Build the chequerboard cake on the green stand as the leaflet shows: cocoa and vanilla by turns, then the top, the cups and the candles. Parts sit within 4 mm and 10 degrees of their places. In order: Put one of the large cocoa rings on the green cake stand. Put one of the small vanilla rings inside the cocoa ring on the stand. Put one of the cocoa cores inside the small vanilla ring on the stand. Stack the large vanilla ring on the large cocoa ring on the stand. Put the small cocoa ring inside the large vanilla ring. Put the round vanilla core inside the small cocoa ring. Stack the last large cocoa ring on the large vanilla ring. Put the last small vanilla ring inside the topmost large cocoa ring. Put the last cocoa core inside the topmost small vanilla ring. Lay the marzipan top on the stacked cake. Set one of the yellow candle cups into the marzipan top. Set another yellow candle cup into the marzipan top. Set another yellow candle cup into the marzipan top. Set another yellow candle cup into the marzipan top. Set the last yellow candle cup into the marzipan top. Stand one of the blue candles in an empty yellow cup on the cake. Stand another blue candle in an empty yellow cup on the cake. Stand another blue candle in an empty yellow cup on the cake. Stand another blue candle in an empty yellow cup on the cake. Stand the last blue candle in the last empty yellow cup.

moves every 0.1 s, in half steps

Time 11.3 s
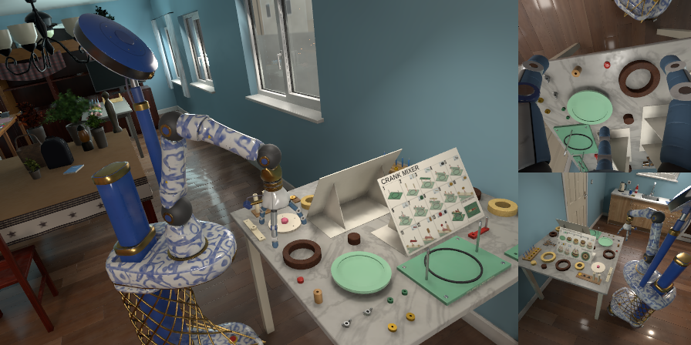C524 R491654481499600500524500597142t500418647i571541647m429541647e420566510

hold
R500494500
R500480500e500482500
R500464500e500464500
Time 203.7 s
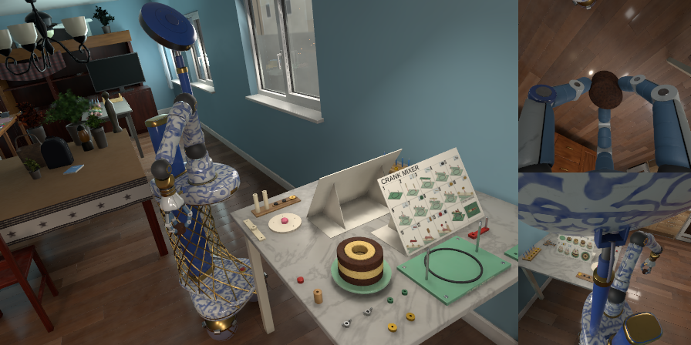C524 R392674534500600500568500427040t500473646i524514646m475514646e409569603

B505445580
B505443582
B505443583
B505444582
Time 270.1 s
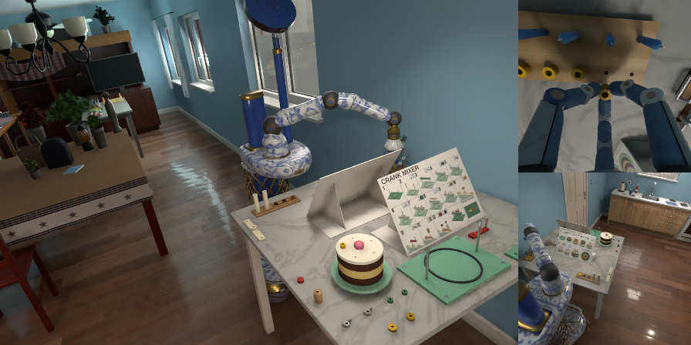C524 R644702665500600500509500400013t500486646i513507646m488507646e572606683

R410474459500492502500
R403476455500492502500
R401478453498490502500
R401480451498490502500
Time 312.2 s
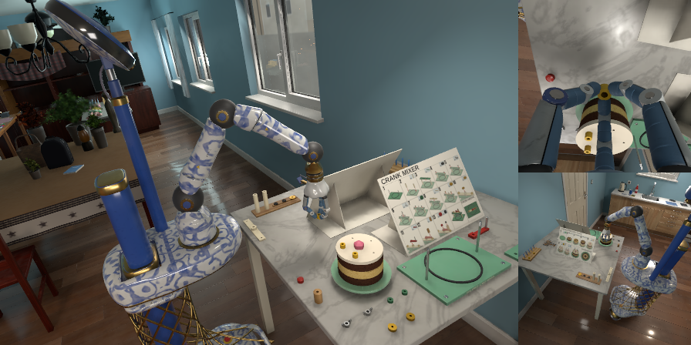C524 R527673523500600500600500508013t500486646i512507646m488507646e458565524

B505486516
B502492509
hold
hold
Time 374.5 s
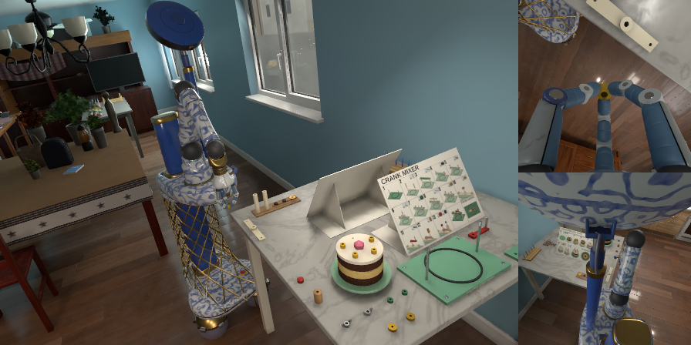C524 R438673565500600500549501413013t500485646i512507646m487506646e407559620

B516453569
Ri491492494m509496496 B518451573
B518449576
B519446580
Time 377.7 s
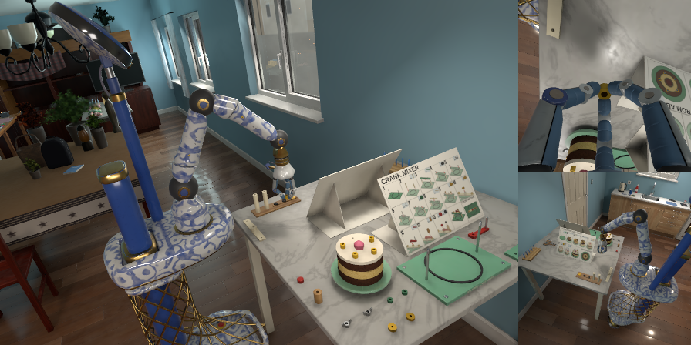C524 R500672565499600500597501524013t500485646i513506646m488507646e438560552

R548494421500494500500
R555494413500494500500
R559496409500494498500
R559498409498494498500
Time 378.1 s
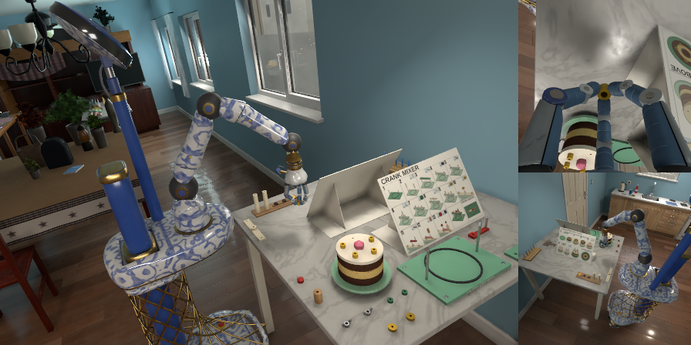C524 R512671547499600500596501528013t500485646i512507645m488506645e445563546

R561496407498494498500
R563498408500494498500
R563498410500494498500
R563498412500494498500
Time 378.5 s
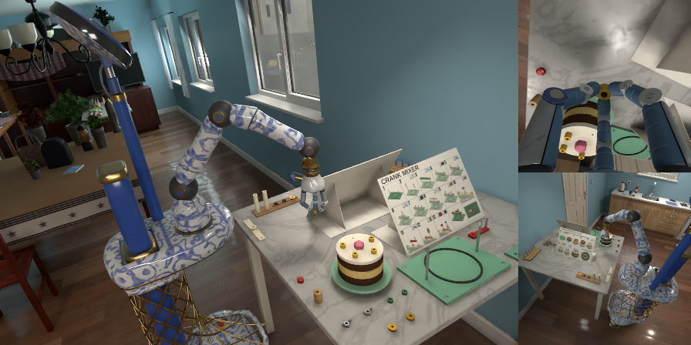C524 R526671527499600500595501533013t500485646i512507645m488506645e456570539

R564498414498494498500
R566498414498494498500
R566498414500494498500
R562504419500494498500
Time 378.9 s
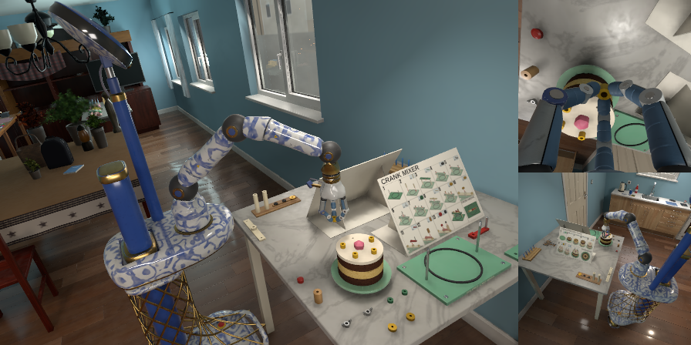C524 R541670509499600500593501537013t500485646i512507645m488506645e467583529

R554512427i491494496
R539520450498496498500
R524526471
R511516489
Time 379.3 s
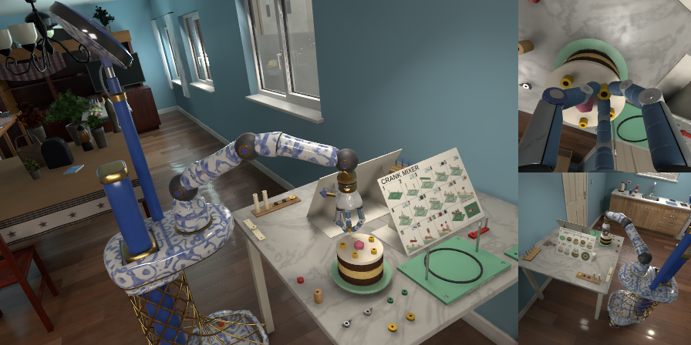C524 R550674497499600500592501540013t500485646i512507646m488506645e474597522

R504506498500500498500
R500500500
R500498500500500498500
hold
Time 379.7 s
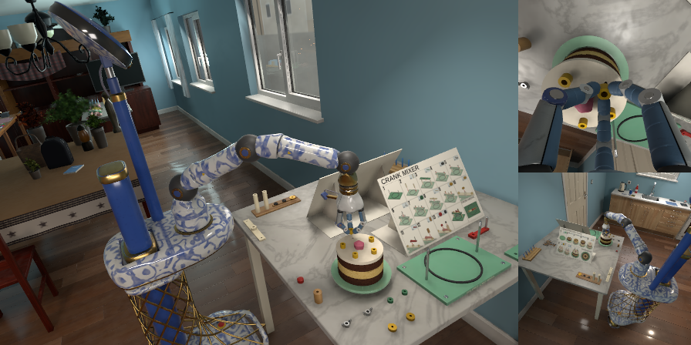C524 R551675497500600500592500540013t500485646i512507646m488506645e474598522

hold
hold
R504502500i490493494m508497496
R508506500
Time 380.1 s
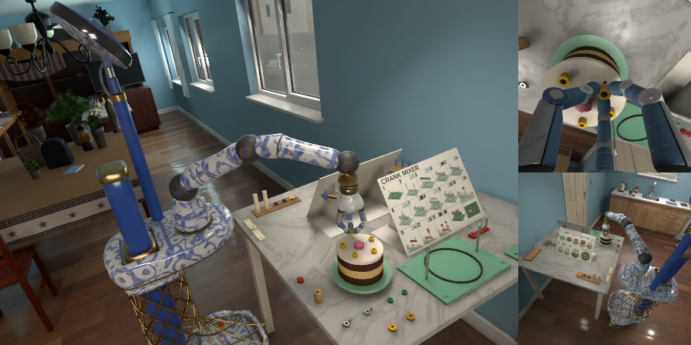C524 R551675497500600500592500540013t500485646i512506646m488506645e474598522

R506508500
R502508500
R500510500
R500510500
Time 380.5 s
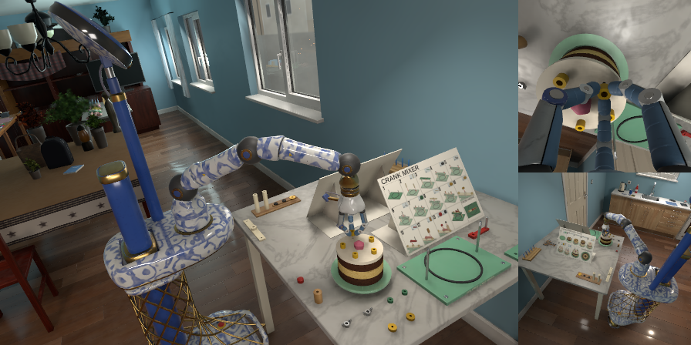C524 R552677497500600500592500540013t500485646i512506646m488507645e475600521

R500510500
R500508500
R500508500
R500510500
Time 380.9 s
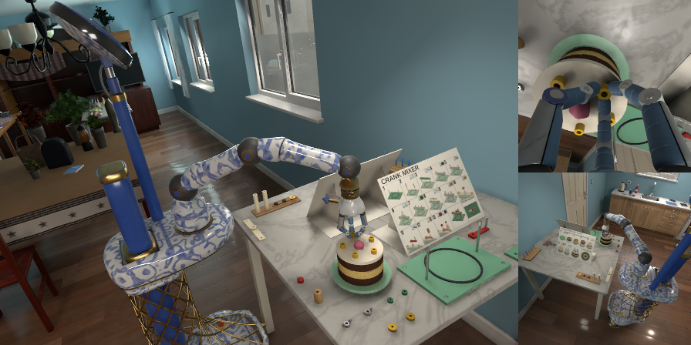C524 R552680497500600500592500540013t500485646i512506646m488507645e476600521

R500510500
R500508500
R498504500
R498502500
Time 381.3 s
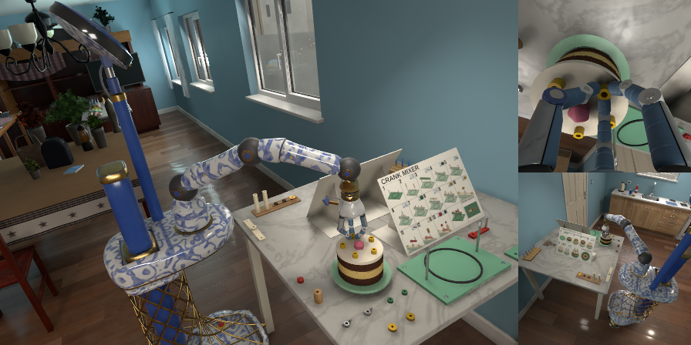C524 R551681497500600500592500540013t500485646i512506646m488507645e476601521

hold
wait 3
Rt500505498i495497497m504497498
R500498500t500501500i499500500m501500500
Rt500499500i501500500m499500500
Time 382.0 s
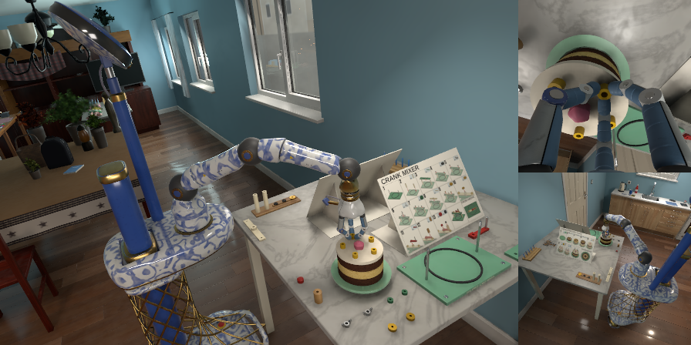C524 R551681497500600500592500540014t500485646i513507646m487507646e476601521

Rt500498500i501500500m499501500
Rt500498500i502501500m498501500
Rt500497500i502501500m498501500
Rt500495500i506503500m495503500
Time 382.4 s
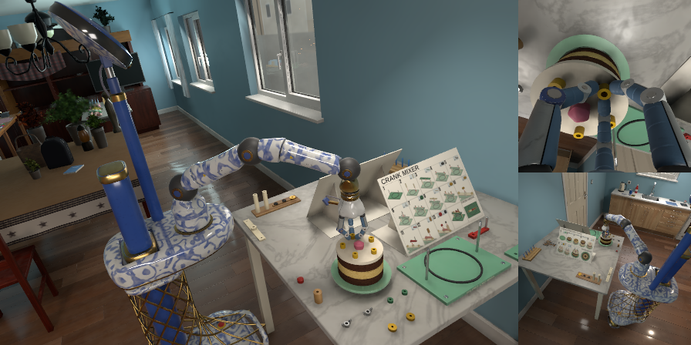C524 R552681497500600500592500540018t500482646i515508646m485508646e476601521

Ri505503500m495503500
Rt500497500i504503500
hold
Rt500499500
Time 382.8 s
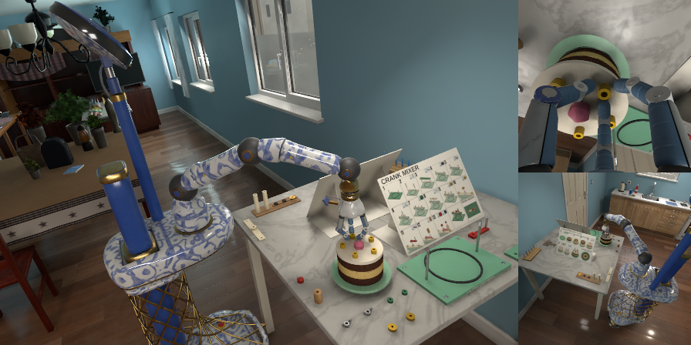C524 R552681497500600500592500540029t500477646i520511646m480511646e476601521

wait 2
R500498500m500501500
R500490500
R500474500
R492462508500496500500
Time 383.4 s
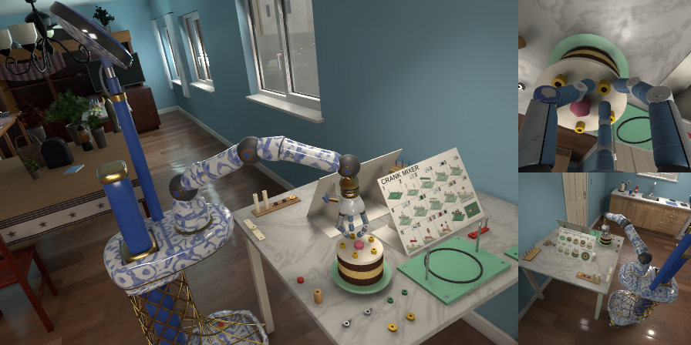C524 R551677497500600500592500540030t500477646i520511646m481511646e475600521

R477456525500490500500
R460456546500486502500
R443466563500482502500
R434480574500480500500
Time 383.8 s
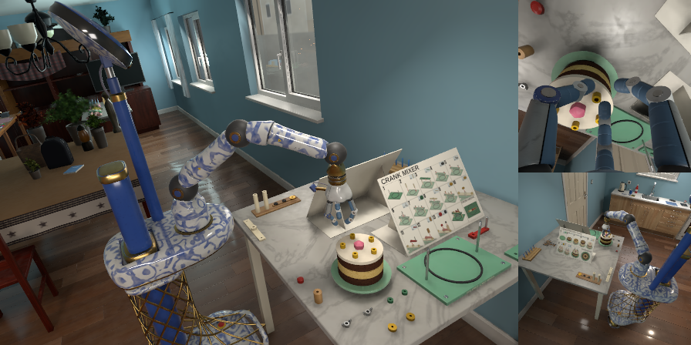C524 R542669508501600500586499551030t500477646i520511646m480512646e468585527

R432488578500480502500
R434492580500482502500
R436496582500482502500
R438498585500480502500
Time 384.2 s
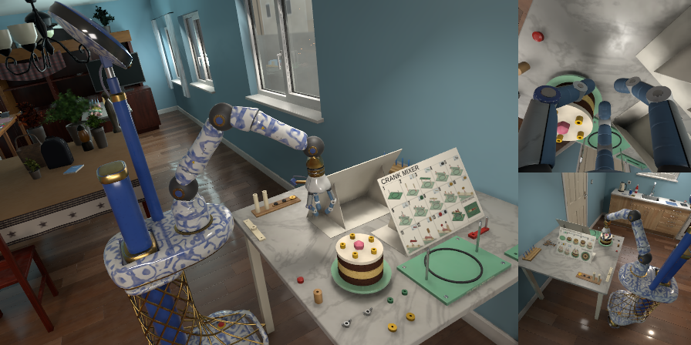C524 R527668525501600499578499562030t500477646i520511646m480512646e455571535

R440500585500480502500
R442504585502480502500
R443504587502480502500
R447504587500480502500
